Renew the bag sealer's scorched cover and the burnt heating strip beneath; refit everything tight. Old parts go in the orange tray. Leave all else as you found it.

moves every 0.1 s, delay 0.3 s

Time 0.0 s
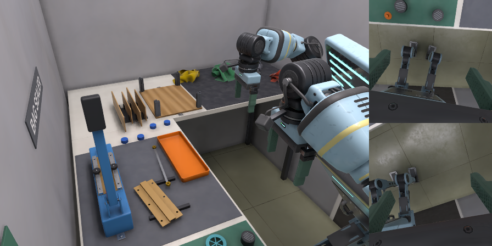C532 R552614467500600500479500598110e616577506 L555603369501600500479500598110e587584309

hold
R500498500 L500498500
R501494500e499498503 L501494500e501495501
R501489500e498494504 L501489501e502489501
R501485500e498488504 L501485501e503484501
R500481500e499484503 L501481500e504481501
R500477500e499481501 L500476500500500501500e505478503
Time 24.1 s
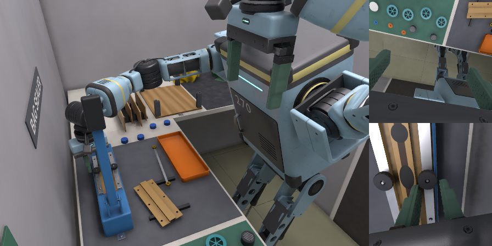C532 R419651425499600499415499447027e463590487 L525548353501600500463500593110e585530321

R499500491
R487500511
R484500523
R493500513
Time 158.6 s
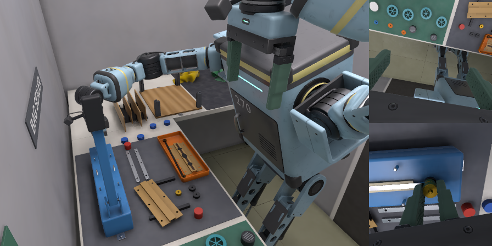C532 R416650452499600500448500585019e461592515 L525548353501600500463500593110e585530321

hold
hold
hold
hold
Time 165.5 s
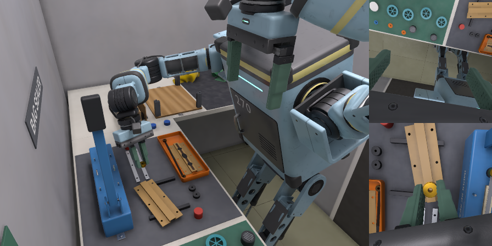C532 R461636411521594473423499436018e461592503 L525548353501600500463500593110e585530321

R473506476500493501500e510495457
R478509480499494501500e512498460
R487511488499496501500e509501474
R495512495500497501500
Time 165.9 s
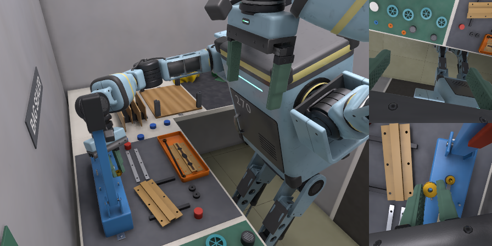C532 R445635399524594476431499428018e463589485 L525548353501600500463500593110e585530321

R498510499
R499503499
hold
hold
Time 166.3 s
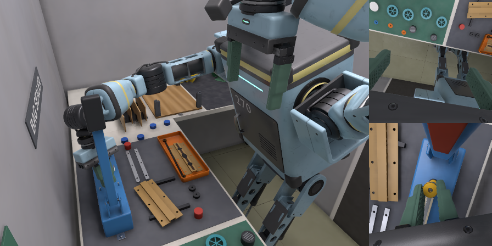C532 R440640394525594477436498423018e467589472 L525548353501600500463500593110e585530321

R500505500
R500509501
R500512500
R499512500500500499500
R500511500
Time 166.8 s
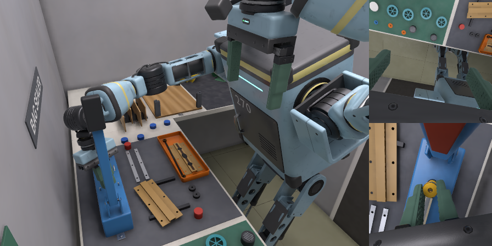C532 R440641394525594477436498423018e468590472 L525548353501600500463500593110e585530321

R500508500
R500504500
hold
hold
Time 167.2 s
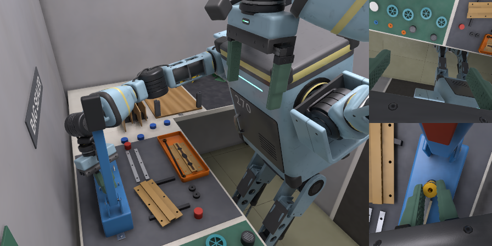C532 R439646394526594477436499423018e469593471 L525548353501600500463500593110e585530321

R500505500
R500509500500501500500
R500507499500508500500
R499502499500515501500
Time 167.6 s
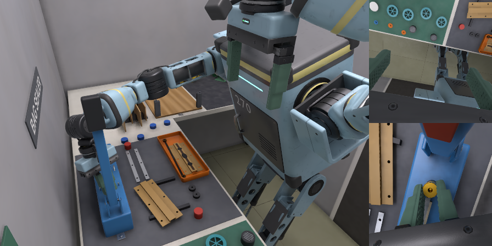C532 R439647394526594477436499423018e469593471 L525548353501600500463500593110e585530321

R499502499500518501500
R499502499500518500500
R499502500500512500500
hold
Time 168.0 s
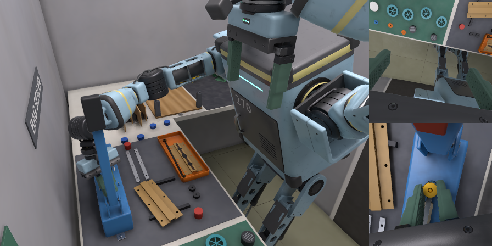C532 R439649394524594475430499429018e468595473 L525548353501600500463500593110e585530321

hold
hold
R499502499500500500510
R499502499500500500505
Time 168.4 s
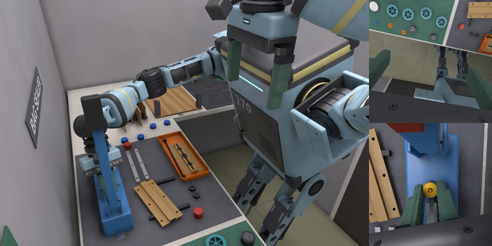C532 R439649394518594471417499445018e466596478 L525548353501600500463500593110e585530321

hold
R500500500
R502500500
R508501496500496500500e500497497
